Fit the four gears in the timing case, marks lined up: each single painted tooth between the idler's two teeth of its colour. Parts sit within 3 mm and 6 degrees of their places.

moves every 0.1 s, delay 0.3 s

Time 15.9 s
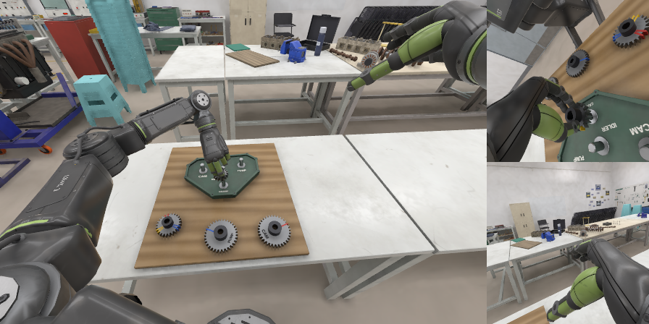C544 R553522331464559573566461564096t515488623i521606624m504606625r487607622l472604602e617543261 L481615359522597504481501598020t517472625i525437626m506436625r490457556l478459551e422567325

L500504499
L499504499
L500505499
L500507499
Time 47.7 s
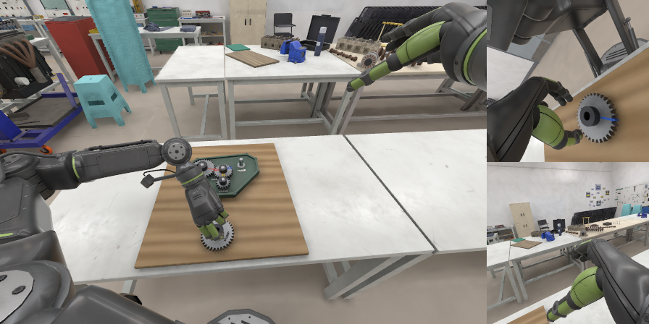C544 R554522332464559573566461564096t515488623i521606624m504606625r487607622l472604602e617544262 L481621313531595509472500596052t515487624i524420626m507420625r490460566l478461560e393567307

L500515500
L500513499
L500509499
L500505499
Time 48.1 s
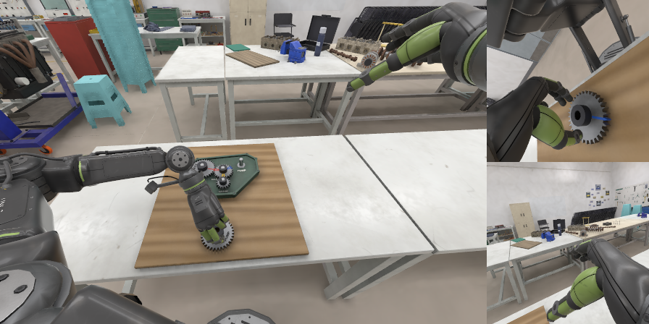C544 R554522332464559573566460564096t515488623i521606624m504606625r487607622l472604602e617544262 L481628313531595509472500596052t515487624i524420626m507420625r490460566l478461560e394569307

L500502499
hold
hold
Lt500493500i500505500m500505500
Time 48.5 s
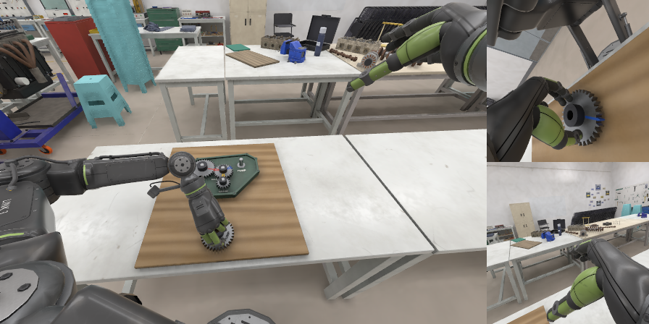C544 R554522332464559573566461564096t515488623i521606624m504606625r487607622l472604602e617544262 L481631313531595509472500596052t515487624i524420626m507420625r490460566l478461560e394570307

L501499499
Lt500494500i500505500m500505500
L501499500t500495500i500506500m500505500
Li500506500m500505500
Lt500501500i500506500m500505500
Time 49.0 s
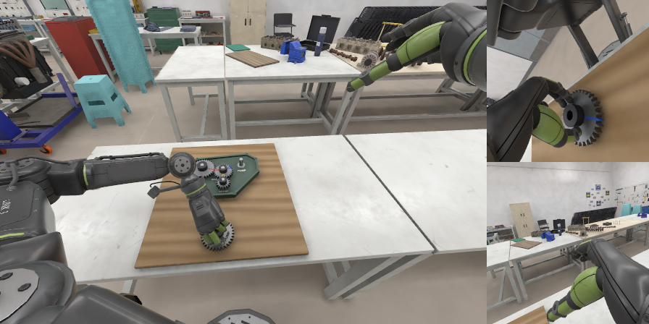C544 R554522332464559573566460564096t515488623i521606624m504606625r487607622l472604602e617544262 L481631313531595509472500596042t515481625i524424626m507424625r490460566l478461560e394570307

Li500501500m500505500
Lt500499500i500502500m500501500
Lt501484497i499508498m499506498r500500499l501500499
Lt502471492i498515496m499512495r500500497l501500497
Lt503468490i498517495m499515494
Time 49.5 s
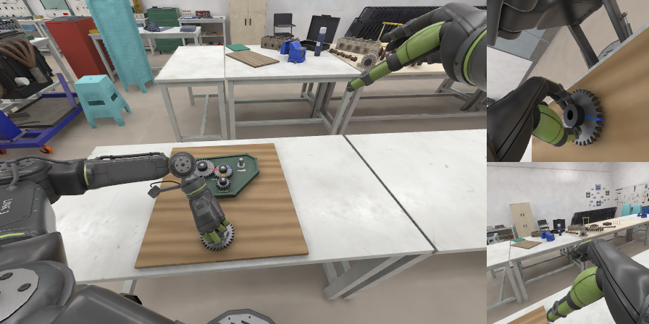C544 R554522332464559573566460564096t515488623i521606624m504606625r487607622l472604602e617544262 L481631313531595509472500596037t515481625i524428626m507430626r490460566l478461560e394570307

L500498499t502468489i498519495m500515494r500500497l501500497
L500496498t503466488i498520494m500516494r500500497l500500498
L500492498500500500500t503465487i498521494r500500497l500500498
L501486499500499500500t503464486m500517493r500500497l500500498
